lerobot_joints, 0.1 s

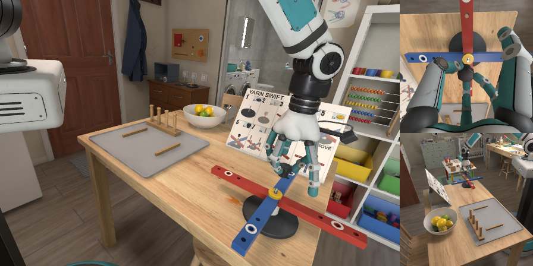R joints 23 48 87 0 45 -168, 614 -239 916, 0 0 -100, -82 58 0, 29, tips 0 -23 146, 89 -29 145, 13 18 146, -13 18 146, -89 -29 145. Torso joints 754. Base. Camera 198 -474 1175, 50 77 -40, 85 -51 8
{"j1.pos": 23.4, "j2.pos": 48.2, "j3.pos": 86.8, "j4.pos": -0.2, "j5.pos": 45.1, "j6.pos": -168.1, "grip.pos": 18, "thumb_x.pos": 0.0, "thumb_y.pos": -23.1, "thumb_z.pos": 146.0, "index_x.pos": 88.8, "index_y.pos": -28.7, "index_z.pos": 144.8, "middle_x.pos": 12.9, "middle_y.pos": 17.8, "middle_z.pos": 145.9, "ring_x.pos": -13.0, "ring_y.pos": 18.3, "ring_z.pos": 146.4, "little_x.pos": -89.2, "little_y.pos": -28.9, "little_z.pos": 144.7, "t1.pos": 754.3, "forward.pos": 0.0, "left.pos": 0.0, "turn_left.pos": 0.0}

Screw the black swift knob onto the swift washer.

{"j1.pos": 23.4, "j2.pos": 48.7, "j3.pos": 86.9, "j4.pos": -0.2, "j5.pos": 44.5, "j6.pos": -168.1, "grip.pos": 9, "thumb_x.pos": 0.0, "thumb_y.pos": -8.5, "thumb_z.pos": 139.0, "index_x.pos": 88.9, "index_y.pos": -28.6, "index_z.pos": 144.7, "middle_x.pos": 5.9, "middle_y.pos": 7.0, "middle_z.pos": 139.9, "ring_x.pos": -5.2, "ring_y.pos": 6.5, "ring_z.pos": 139.3, "little_x.pos": -89.1, "little_y.pos": -28.9, "little_z.pos": 144.7, "t1.pos": 754.2, "forward.pos": 0.0, "left.pos": 0.0, "turn_left.pos": 0.0}
